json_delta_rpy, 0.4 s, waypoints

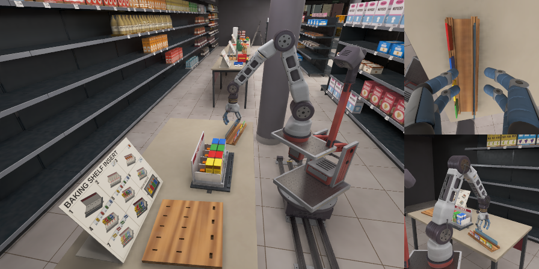R 615 -287 99, 1 0 -100, 61 -79 1, 47, tips 18 -31 147, 18 31 146, -18 31 146, -18 -31 146. Base. Camera 1408 766 747, -41 -77 -49, -87 48 -4

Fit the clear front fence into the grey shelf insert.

{"arm": {"position": {"x": -21.5, "y": -21.9, "z": -16.6}, "rotation": {"roll": 0.3, "pitch": 1.0, "yaw": -1.0}, "thumb": {"thumb_x": 0.0, "thumb_y": -0.1, "thumb_z": 0.0}, "index": {"index_x": 0.0, "index_y": 0.1, "index_z": 0.0}, "middle": {"middle_x": 0.0, "middle_y": 0.2, "middle_z": 0.0}, "ring": {"ring_x": 0.0, "ring_y": -0.7, "ring_z": -0.1}}, "base": {"forward": 0.1, "left": 0.2, "turn_left": 0.0}}
